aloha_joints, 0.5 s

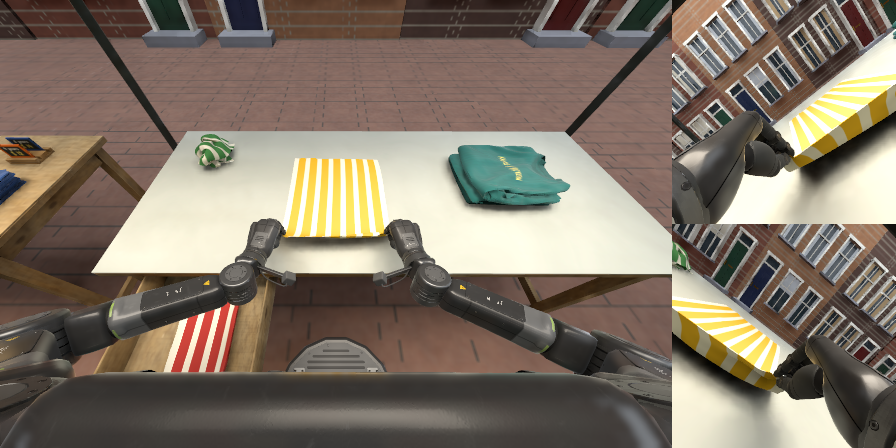R joints 16 48 -59 120 -36 -53 84, 438 -159 881, 58 8 -81, 80 11 59, 0, tips 13 43 124, 22 51 126, 2 50 127, -13 47 122, -28 49 109. L joints 26 52 -71 119 -37 -56 92, 440 166 881, 58 -8 -81, -80 12 -59, 0, tips 11 -43 123, 21 -47 125, 2 -49 127, -13 -47 122, -27 -49 109. Torso joints 363. Base. Head 0 54. Camera 69 0 1445, 58 0 -81, 0 -100 0
[0.453, 0.914, -1.244, 2.086, -0.637, -0.974, 1.610, 0.00, 0.011, -0.043, 0.123, 0.021, -0.047, 0.125, 0.002, -0.049, 0.127, -0.013, -0.047, 0.122, -0.027, -0.049, 0.109, 0.273, 0.838, -1.027, 2.088, -0.628, -0.919, 1.467, 0.00, 0.013, 0.043, 0.124, 0.022, 0.051, 0.126, 0.002, 0.050, 0.127, -0.013, 0.047, 0.122, -0.028, 0.049, 0.109, 0.363, 0.000, 0.000, 0.000, 0.001, 0.942]

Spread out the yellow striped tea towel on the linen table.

[0.447, 0.914, -1.245, 2.086, -0.644, -0.975, 1.613, 0.00, 0.019, -0.072, 0.109, 0.019, -0.031, 0.117, 0.005, -0.037, 0.120, -0.013, -0.047, 0.122, -0.028, -0.049, 0.109, 0.267, 0.838, -1.028, 2.087, -0.635, -0.919, 1.470, 0.00, 0.019, 0.073, 0.109, 0.019, 0.030, 0.117, 0.005, 0.038, 0.120, -0.013, 0.047, 0.122, -0.028, 0.050, 0.109, 0.363, 0.000, 0.000, 0.000, -0.001, 0.941]
